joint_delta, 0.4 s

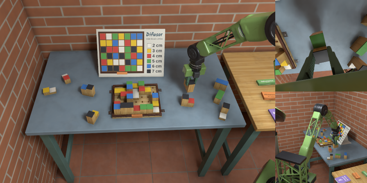R joints 13 26 114 0 40 23, 721 -156 104, 1 0 -100, -59 -80 0, 34. Torso joints 541. Base. Camera 314 723 1074, 45 -49 -75, -73 -69 1

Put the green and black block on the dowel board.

R447504428501572251466 B500500500
